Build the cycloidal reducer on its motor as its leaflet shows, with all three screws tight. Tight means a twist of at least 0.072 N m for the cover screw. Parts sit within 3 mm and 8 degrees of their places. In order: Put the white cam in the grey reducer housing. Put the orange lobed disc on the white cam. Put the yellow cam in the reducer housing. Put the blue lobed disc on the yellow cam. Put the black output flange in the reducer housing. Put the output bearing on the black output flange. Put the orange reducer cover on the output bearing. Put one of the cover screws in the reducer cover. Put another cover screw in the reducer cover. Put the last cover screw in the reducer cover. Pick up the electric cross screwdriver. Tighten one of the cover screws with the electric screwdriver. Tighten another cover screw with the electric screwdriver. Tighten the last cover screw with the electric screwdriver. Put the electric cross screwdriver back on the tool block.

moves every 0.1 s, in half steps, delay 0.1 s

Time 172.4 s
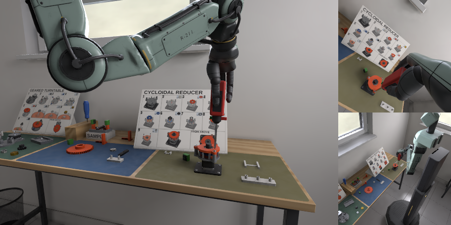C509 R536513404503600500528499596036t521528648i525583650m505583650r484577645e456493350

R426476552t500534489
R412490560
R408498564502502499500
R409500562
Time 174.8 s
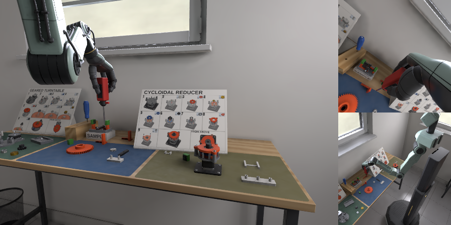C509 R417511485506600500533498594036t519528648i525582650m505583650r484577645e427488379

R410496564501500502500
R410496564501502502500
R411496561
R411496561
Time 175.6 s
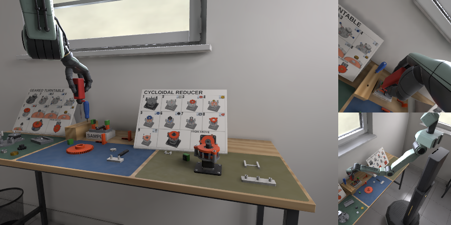C509 R378512512506600499535499594036t519528648i525582650m505583650r484577645e406468406

R465518527
R487528510
R501520502
hold
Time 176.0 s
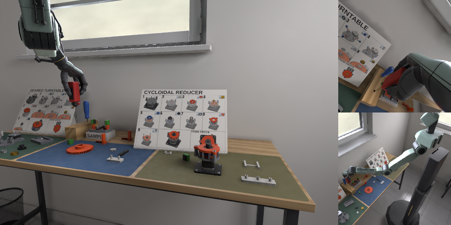C509 R373517516506600499535499594036t519528648i525582650m505583650r484577645e403463410

hold
hold
hold
hold
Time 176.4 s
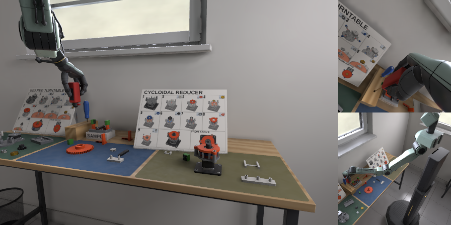C509 R373517516506600499535499594036t519528648i525582650m505583650r484577645e403463409

R503496500
hold
hold
R500496500
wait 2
R499504496501500502500
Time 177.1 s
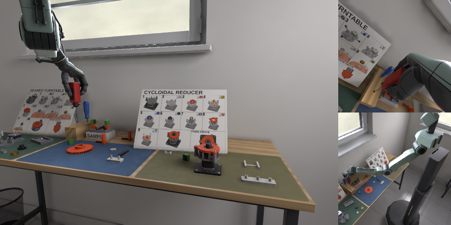C509 R374516516506600499535499594036t519528648i525582650m505583650r484577645e403463409

R496510495502500503500
R498512497
R499510498
R502512499
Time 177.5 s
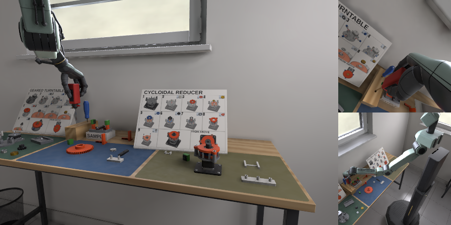C509 R373519515504600500535498594036t519528648i525582650m505583650r484577645e403464408

R502510499
R502504499
hold
hold
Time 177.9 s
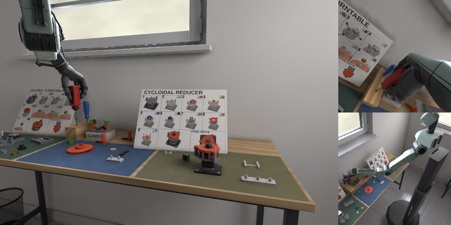C509 R373521515504600500535498594036t519528648i525582650m505583650r484577645e403465408

R500514500
R500530500
R500538500
R500538500
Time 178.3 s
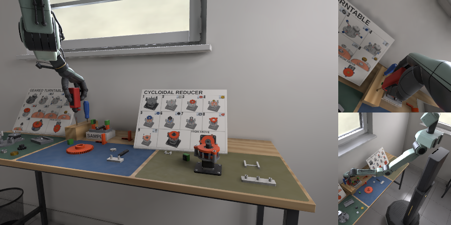C509 R373526515504600500535498594036t519528648i525582650m505583650r484577645e403464409

R500536497t501535488i501479494
R500530497
R499524498
R500516500
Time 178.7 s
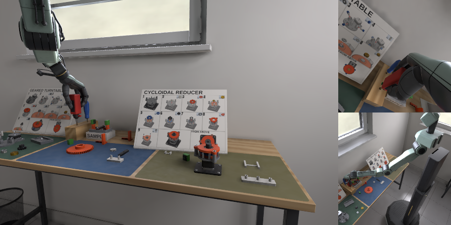C509 R373534515504600500535498594036t519528648i526582650m505584650r484577645e403463409

R500506500
hold
hold
R500498497
hold
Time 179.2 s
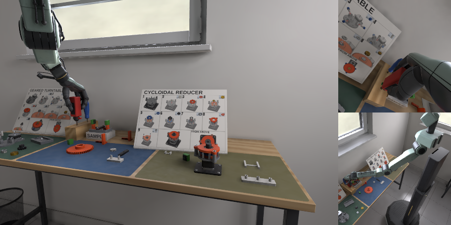C509 R373536515504600500535498594036t518528648i526582650m505584650r484577645e403463410

Rt501518496i500489498m500493498
Rt499500500i500499500m500499500
Rt500499500i500501500m500501500r500501500
hold
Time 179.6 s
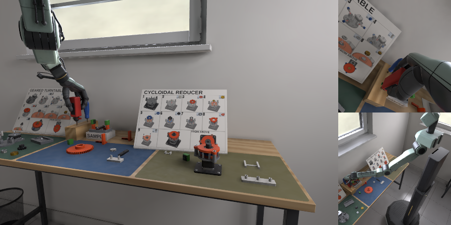C509 R373536515504600500535498594040t518525649i526583650m505585650r484577645e403463409

Rt500501500i500501500m500501500r500502500
Rt500500499i500501500m500501500r500502500
Rt500496500i500505500m500505500r500506500
Rt501493500i500508500m500508500r500512500
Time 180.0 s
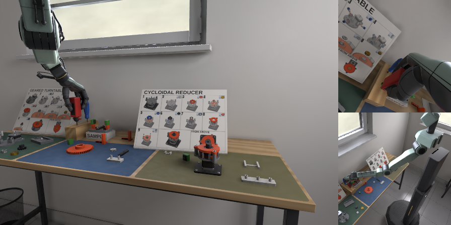C509 R373535515504600500535498594043t518524648i526586650m505587650r484580645e403463409

Rt501491500i500509499m500510499r500516500
Rt501493500i501508499m500508499r500513500
Rm500504500
Rm500500501
